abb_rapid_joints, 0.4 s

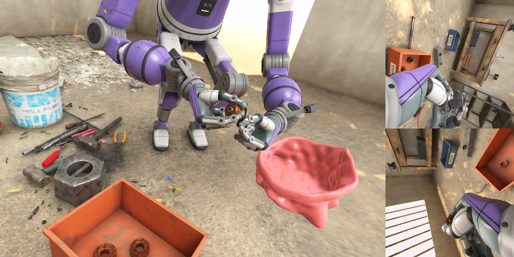R joints 36 28 -38 116 -59 -25 -149, 538 -39 468, 66 68 32, 67 -34 -66, 0, tips 21 35 123, 17 54 123, 6 46 60, -11 43 56. L joints 45 17 -23 89 117 -43 41, 527 -20 439, 5 -86 50, -67 35 66, 0, tips 17 -50 118, 16 -57 124, 7 -44 71, -10 -41 63. Torso joints 18. Camera 881 -257 652, -80 29 -52, 24 96 16
T_ROB_R: MoveAbsJ [35.5,27.7,-38.1,116.2,-59.3,-24.8,-148.8], vmax, fine, tool0;
T_ROB_R: g_MoveTo 0.1;
T_ROB_R: Set_thumb [20.7,34.8,122.9];
T_ROB_R: Set_index [17.4,53.9,122.8];
T_ROB_R: Set_middle [6.2,45.9,60.2];
T_ROB_R: Set_ring [-10.6,43.3,55.8];
T_ROB_L: MoveAbsJ [45.3,17.5,-22.9,88.9,116.7,-43.2,40.6], vmax, fine, tool0;
T_ROB_L: g_MoveTo 0.0;
T_ROB_L: Set_thumb [16.9,-50.0,117.7];
T_ROB_L: Set_index [16.3,-57.1,123.7];
T_ROB_L: Set_middle [6.6,-43.8,71.2];
T_ROB_L: Set_ring [-9.8,-40.5,62.8];
Set_torso [18.2];

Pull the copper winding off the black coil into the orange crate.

T_ROB_R: MoveAbsJ [35.6,27.7,-37.9,116.0,-59.5,-24.7,-148.7], vmax, fine, tool0;
T_ROB_R: g_MoveTo 0.0;
T_ROB_R: Set_thumb [17.8,65.9,107.9];
T_ROB_R: Set_index [21.4,31.8,111.8];
T_ROB_R: Set_middle [6.3,45.1,62.8];
T_ROB_L: MoveAbsJ [45.2,17.5,-22.9,89.0,116.7,-43.2,40.6], vmax, fine, tool0;
T_ROB_L: Set_thumb [14.9,-39.5,124.8];
T_ROB_L: Set_index [15.6,-63.1,125.8];
T_ROB_L: Set_middle [6.6,-43.9,74.7];
T_ROB_L: Set_ring [-9.8,-40.6,66.2];
